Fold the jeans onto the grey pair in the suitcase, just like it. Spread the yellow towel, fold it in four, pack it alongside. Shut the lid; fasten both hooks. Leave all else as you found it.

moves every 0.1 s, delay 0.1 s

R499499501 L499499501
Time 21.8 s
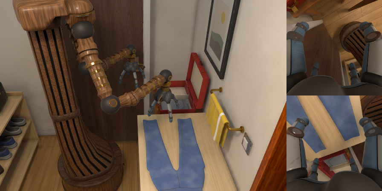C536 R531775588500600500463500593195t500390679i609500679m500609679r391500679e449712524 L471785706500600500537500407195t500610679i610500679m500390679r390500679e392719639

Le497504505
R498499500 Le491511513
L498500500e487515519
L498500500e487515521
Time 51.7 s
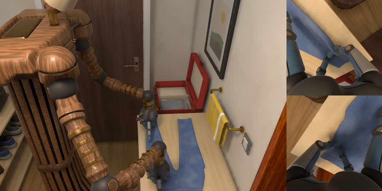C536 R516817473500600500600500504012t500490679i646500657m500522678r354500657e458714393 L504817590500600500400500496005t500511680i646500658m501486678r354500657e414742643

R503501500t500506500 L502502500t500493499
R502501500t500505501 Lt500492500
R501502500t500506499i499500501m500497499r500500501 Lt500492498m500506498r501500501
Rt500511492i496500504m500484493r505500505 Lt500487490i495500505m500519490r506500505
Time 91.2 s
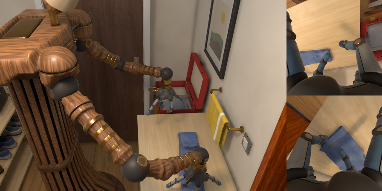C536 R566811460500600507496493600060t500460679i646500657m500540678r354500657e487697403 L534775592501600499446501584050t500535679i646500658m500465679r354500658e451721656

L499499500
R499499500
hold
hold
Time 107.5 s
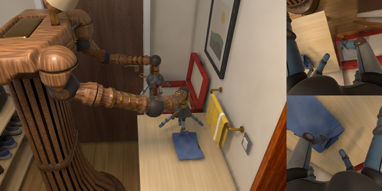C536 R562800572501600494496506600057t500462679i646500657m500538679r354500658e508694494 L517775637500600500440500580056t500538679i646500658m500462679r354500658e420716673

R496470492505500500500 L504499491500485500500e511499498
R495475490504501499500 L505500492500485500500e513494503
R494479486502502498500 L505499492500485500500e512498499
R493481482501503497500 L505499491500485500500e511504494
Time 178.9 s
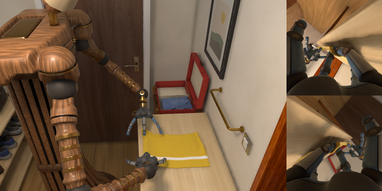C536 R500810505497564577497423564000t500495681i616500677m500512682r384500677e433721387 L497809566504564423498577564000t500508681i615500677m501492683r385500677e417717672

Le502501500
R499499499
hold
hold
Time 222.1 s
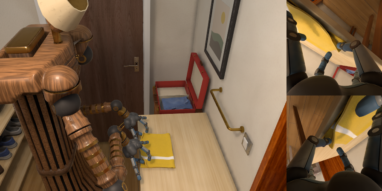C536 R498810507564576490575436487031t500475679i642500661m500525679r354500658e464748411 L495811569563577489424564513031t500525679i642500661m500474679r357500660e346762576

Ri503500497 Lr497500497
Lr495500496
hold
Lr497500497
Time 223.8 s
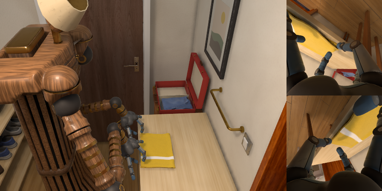C536 R489810506551586491584448486030t500475679i646500658m500525679r354500657e461748409 L486810570551585491416552514030t500525679i646500657m500475679r353500657e346762576

hold
L499499501
R499496500e501496500 L499495501e501497499
R499489500e501489500 L499489500e501490499
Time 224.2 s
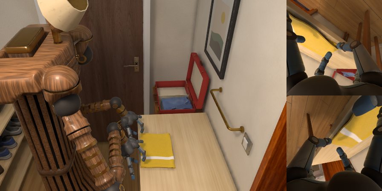C536 R489810506551586491584448486030t500475679i646500658m500525679r354500657e461748409 L486810570551585491416552514030t500525679i646500657m500475679r353500657e346762576

R499481500e500482500 L499482500e501483499
R499476501e500479500 L499476501e502480500
R500474501e500479500 L499473501e502480500
R500477500e500480500 L499477500e502481500
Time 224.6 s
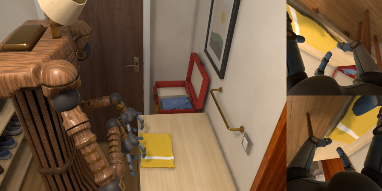C536 R489801506551586491584448486030t500475679i646500658m500525679r354500657e462741409 L486801570551585491416552514030t500525679i646500657m500475679r353500657e346756575

R499480500e500481500 L499481500e501481500
R499481500e500481500 L499482500e501481500
R499481501e500481500 L499481501e501481500
R499480501e500480500 L499480501e501481500
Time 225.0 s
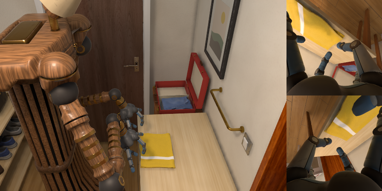C536 R489792506551586491584448486030t500475679i646500658m500525679r354500657e462733409 L486792570551585491416552514030t500525679i646500657m500475679r353500657e347747575

R499480501e500480500 L499480501e501480500
R499481500e500480500 L499481500e501480500
R499486500e500480500 L499486500e500480500
R499492500e500487500 L499493501e500487500
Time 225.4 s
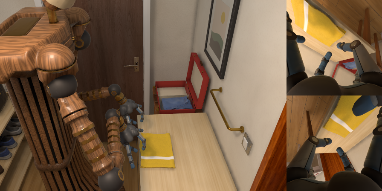C536 R489783506551586491584448486030t500475679i646500658m500525679r354500657e462724409 L486784570551585491416552514030t500525679i646500657m500475679r353500657e347738575

L499498501
hold
R499499501
hold
Rt500499500m500501500 Lt500501500m500499500
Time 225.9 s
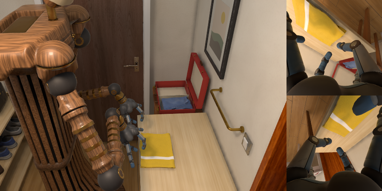C536 R489782506551586491584448486030t500475679i646500658m500525679r354500657e462721409 L486783570551585491416552514030t500525679i646500657m500475679r353500657e346735575

R499500495500500501500t500495500m500505500 L500500503500500501500t500505500m500495500
R499501488500501502500 L501501506500500502500
R500503479501501503500 L504502509500501503500t500503500
R500505472501500504500 L505503512501501504500
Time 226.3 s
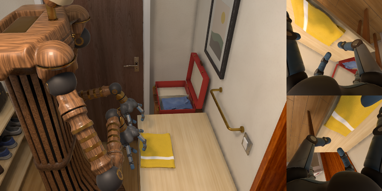C536 R489783503549587491585450485039t500471679i646500658m500529679r354500657e461719407 L486783571549586491415550514039t500530679i646500657m500471679r353500657e348736575

R500505467501501505500 L509503513501501504500
R500504467501501506500 L511503512501501505500
R500502472501497506500e497470471 L514502508500496506500
R501500480500491506500e505467475 L517501503500491507500
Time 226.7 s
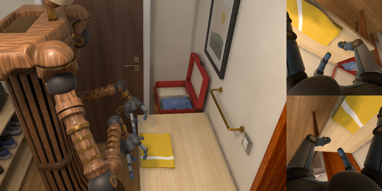C536 R489786489542590492589457484040t500470679i646500658m500530679r354500657e457710393 L491785576543590492412544516040t500530679i646500657m500470679r353500657e357740577

R501498486499487506500e509468480 L521499499499488507500
R501498488499486506500e511468484 L523498496499486506500
R500498490499486506500e513467486 L525498494499485505500
R500498491499486506500 L527498492499486506500
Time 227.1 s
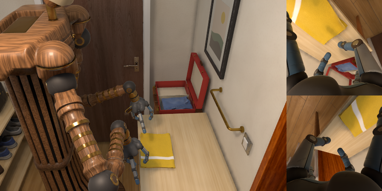C536 R490786482535594499594465503040t500470679i646500658m500530679r354500657e460695383 L500785575535594498406535497040t500530679i646500657m500470679r353500657e373747577

R500497492499485506500 L528498491499486506500
R500497492499485506500 L529498490499486505500
R500498493499486506500 L529498488498486505500
R500498494499486506500 L529497486498486506500
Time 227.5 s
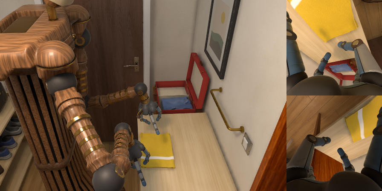C536 R490785478527596504593473525040t500470679i646500658m500530679r354500657e466681379 L513785571527596505407527475040t500530679i646500657m500470679r353500657e394751581

R500498495499486506500 L528497485498486506500
R500498497499486506500 L526498485498486505500
R500498498498486505500e524470507 L522498485498486505500
R500498499498485505500 L519498484498487505500
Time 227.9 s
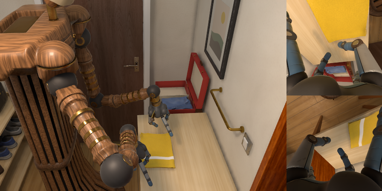C536 R490785476517598507587482545040t500470679i646500658m500530679r354500657e474668379 L526785564517598508413519454040t500530679i646500657m500470679r353500657e417751585

R500499501498485505500 L516499483497486504500
R500500502498485504500 L514500482497485503500
R500501504498485502500e517488512 L513501479497486502500
R500502507498485502500e510501510 L512502476497486501500
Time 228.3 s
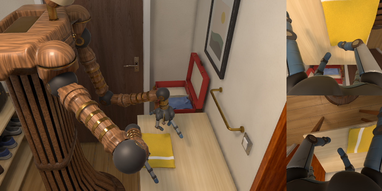C536 R490785476509599507575488565040t500470679i646500658m500530679r354500657e484658385 L533785556509599508425512435040t500530679i646500657m500470679r353500657e433747587

R500504510498485502500e513502513 L512504474497485501500
R501505512498485501500e520498520 L511505472497485501500
R503506514497486501500e519503521 L511505471497486501500
R503506515497487502500e512511516 L510506470496487501500
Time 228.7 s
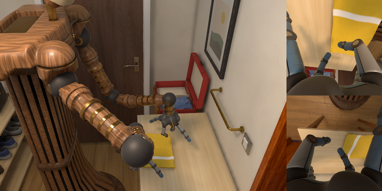C536 R491787480506600505558492581040t500470679i646500658m500530679r354500657e490657391 L538787543505600507442508419040t500530679i646500657m500470679r353500657e443744584

R502506516498487502500e512510517 L508506469496487500500
R501507516498487501500 L506506469497488500500
R502507517498488501500 L506506469497488501500
R502507519498488501500 L505507470497488501500
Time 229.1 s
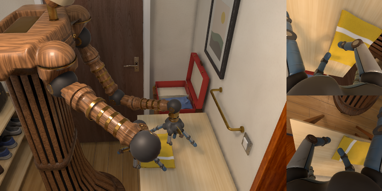C536 R492790487502600503541497591040t500470679i646500658m500530679r354500657e497661399 L542790529502600504459504409040t500530679i646500657m500470679r353500657e451740579

R502507518498489501500 L504507471497490500500
R502506516498490501500 L503506474498491500500
R501504513499493501500 L501504479498493500500
R500503510500495500500e503506508 L500502485498495500500
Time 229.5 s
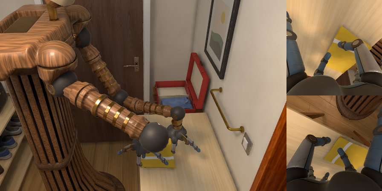C536 R494794494500600500525500597040t500470679i646500658m500530679r354500657e505662410 L544794516500600502475501403040t500530679i646500657m500470679r353500657e457737573

R500501505500497500500e498508501 L498501493499497500500
R499500502 L498500498
hold
hold
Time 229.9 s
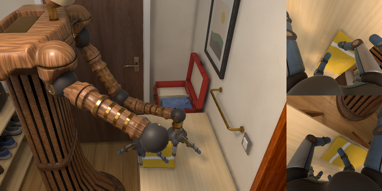C536 R494794496500600500522500598040t500470679i646500658m500530679r354500657e505664412 L544794513500600501478501402040t500530679i646500657m500470679r353500657e458736571

hold
hold
L499499501
L499499502
hold
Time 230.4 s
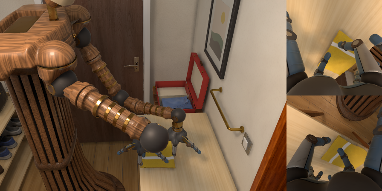C536 R494795496500600500522500598040t500470679i646500658m500530679r354500657e505664412 L544794513500600500478500402040t500530679i646500657m500470679r353500657e458736571

hold
R499503503 L498503499
R498508505500501499500 L497508496500501499500
R498513506501501499500 L496513494501501499500
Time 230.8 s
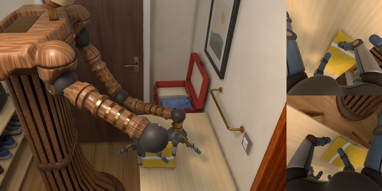C536 R494796496500600500522500598040t500470679i646500658m500530679r354500657e505665412 L544796512500600500478500402040t500530679i646500657m500470679r353500657e458736571

R499516507502501499500 L495516492502501499500
R499518509502502499500 L495518491502502499500
R499518509502502499500 L494518491
R498518509502501499500 L494518491501502499500
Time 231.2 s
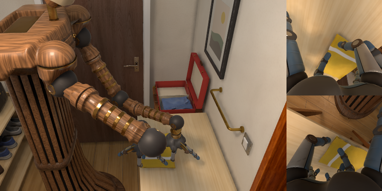C536 R494803500501600502525497597040t500470679i646500658m500530679r354500657e503672414 L543803509501600503476503403040t500530679i646500657m500470679r353500657e458736569

R498517509502501499500 L495517492502502499500
R498516508502502499500e498513506 L495516492
R499515507e498512506 L496514493501501499500
R499511506501501500500e497510503 L497510496
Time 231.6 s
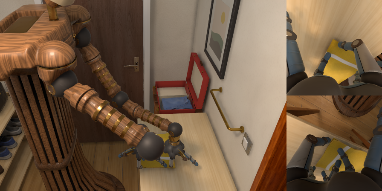C536 R494811503502600505527495596040t500470679i646500658m500530679r354500657e502679416 L541812505502600506474506404040t500530679i646500657m500470679r353500657e458735566

R499506504e498506501 L497506497500501499500
R498502502501500499500e499502501
L498500500
hold
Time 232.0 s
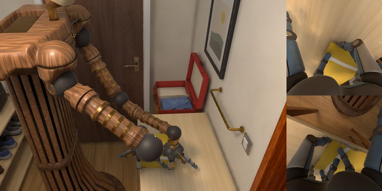C536 R493814504502600506527493596040t500470679i646500658m500530679r354500657e501682417 L540814503503600507473507404040t500530679i646500657m500470679r353500657e458735565

hold
hold
hold
R499499502
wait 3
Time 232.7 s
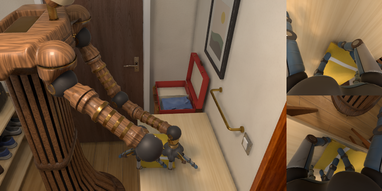C536 R493814505502600507527493596040t500470679i646500658m500530679r354500657e501682417 L540814503503600506473507404040t500530679i646500657m500470679r353500657e458735565

R500500501
R500501501 L499500501
R499502501 L499501501
R499502501
R499502501 L499500501
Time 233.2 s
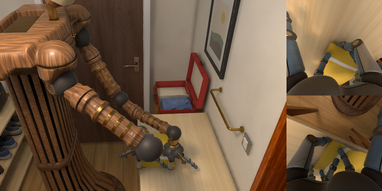C536 R494815505502600507527493596040t500470679i646500658m500530679r354500657e501683417 L540815503503600506473507404040t500530679i646500657m500470679r353500657e458735565

R499502501
R499502501 L499500501
L499501501
R498501501
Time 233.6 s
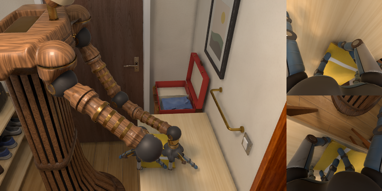C536 R494816505502600507527493596040t500470679i646500658m500530679r354500657e501684417 L540815503503600506473507404040t500530679i646500657m500470679r353500657e458735565

R498502501
R499502501 L499500501
hold
L499500501
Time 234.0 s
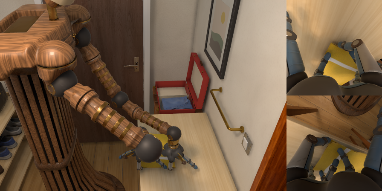C536 R494816505502600507527493596039t500470679i646500658m500529678r354500657e500684417 L540816503503600506473507404040t500530679i646500657m500470679r353500657e458735565

R499501500m500501501 L499500501
L499500501
R499502501 L499500501
Rm499501501 L499501501
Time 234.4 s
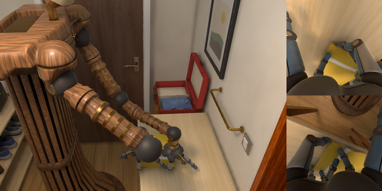C536 R494816505502600507527493596039t500471679i646500658m500529678r354500657e500684417 L540816503503600506473507404040t500530679i646500657m500470679r353500657e458734565

R499501501
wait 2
Rm499502502 Lm499500500
L499500501
R499502500 L499501501
L499501501
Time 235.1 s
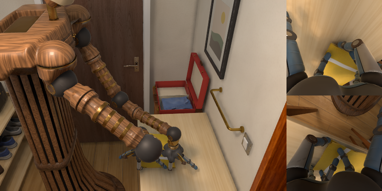C536 R494816505502600507527493596039t500470679i646500658m500529679r354500657e500684417 L540816503503600506473507404040t500530679i646500657m500470679r353500657e458734565

hold
Rt500499500m499503502 L499501501
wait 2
Rt500505500m500495500 Lt500495500m500504501
R499502501 L499501502
R499502502t500505500m500494500 L499501503t500495500m500505500
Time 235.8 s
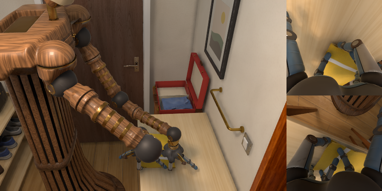C536 R494816505503600507527492596035t500473679i646500658m500527679r354500657e500684417 L540817504503600507473507404036t500527679i646500657m500472679r353500657e458734565

R499502502t500505500m500501500 L499502503t500495500m500506500
R499502501t500505500 Lt500495500m500505500
R499502501t500505500 L499501502t500495500m500499500
R500502502t500505500 L499502502t500495500m500498500
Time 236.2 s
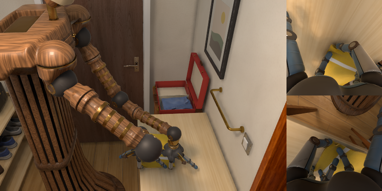C536 R494817506503600507527492596026t500479679i646500658m500525678r354500657e500685418 L541817504503600507473507404024t500521679i646500657m500477679r353500657e458734565

Rt500505500 L499502503t500495500
R500502502t500505500 L499501503t500495500
R500502503t500505500 L499501503t500494500
R500502503t500505500 L499502504t500494499
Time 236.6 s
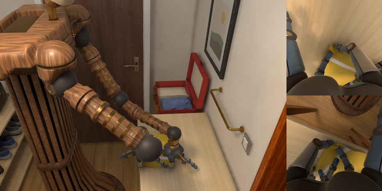C536 R494817506502600507527493596019t500485679i646500658m500524677r354500657e501685419 L541817505503600507473507404018t500515679i646500657m500477677r353500657e458735566

R500502503t500505500 Lt500494499
R500502503t500505500 L500501504t500495500
R500501503t500505500 L500501504t500495500
Rt500505500 Lt500495500
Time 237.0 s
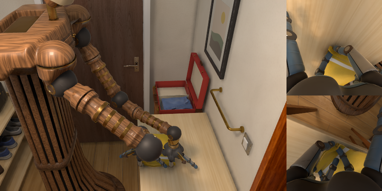C536 R494817507502600507527493596012t500492679i646500658m500523677r354500657e501685419 L541817506503600506473507404011t500509679i646500657m500478677r353500657e458735566

R499502502t500506501 L499502503t500494501
Rt500507499m500498500r501500501 Lt500493498i499500501m500504499r502500501
Rt500512491i494500505m500485493r506500505 Lt500487490i495500504m500518491r507500506
Rt500519484i492500506m500473485r507500506 Lt500480483i493500506m500529483r508500506
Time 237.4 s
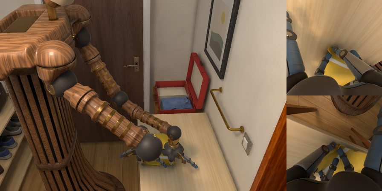C536 R494817507502600507527493596007t500497680i646500658m500524677r354500658e501685420 L541817506503600506473507404007t500503680i646500658m500477678r355500658e457735566

Rt500520484i492500506m500471483r508500506 Lt500479483i492500506m500530482r508500506
Ri492500506r508500506 Lt500479485i492500506r508500506
Ri492500506r508500506 Li492500506m500527484r508500505
Ri492500505r508500505 Li492500505r508500505
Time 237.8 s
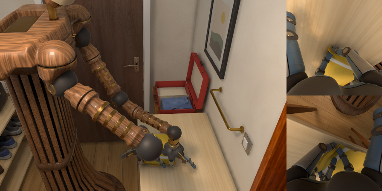C536 R494817508502600507527493596003t500497678i636500665m501520675r364500665e501685420 L541817507503600507473507404004t500504678i636500665m500480676r365500666e457735566

R499502500i492500505r508500505 Li492500505r508500505
Ri492500505r508500505 Li492500505r507500504
Ri492500505r508500505 Li492500505r507500504
Ri491500505r509500505 Li491500505r507500504
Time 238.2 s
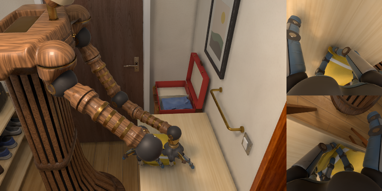C536 R494817508502600507527493596003t500497678i626500672m501520675r374500672e501686420 L541817506503600507473507404004t500504678i626500672m500480676r374500671e457735566

Ri492500504r508500504 Li493500504
Ri494500503 Li495500502r506500503
Rr504500502 Li496500501r506500503
Ri498500501 Li497500501r506500503
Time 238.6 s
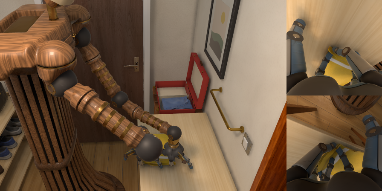C536 R494817508502600507527492596003t500497678i616500677m501519675r383500676e501686420 L541817506502600507473507404004t500504678i617500676m500480676r379500674e458735566

hold
Lr505500503e508498506
Le512496510
Le512496510
Le511495510
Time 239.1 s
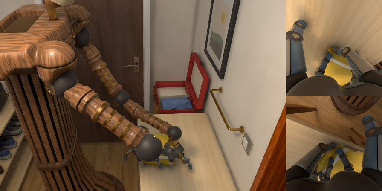C536 R494817508503600507527492596003t500497678i616500677m501519675r384500677e501686420 L541817506502600507473507404003t500504678i616500677m500481676r380500675e460734568

Le511495510
Rm499475486 Le512495510
Le512495510
L499501501499500500500e512493510
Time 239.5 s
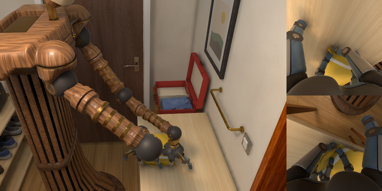C536 R494817508502600507527492596003t500497678i616500677m501519675r384500677e501686420 L541817506502600507473508404003t500504678i616500677m500481676r380500675e464732573

Le513492509
Le513492510
Le513492510
Le514491509
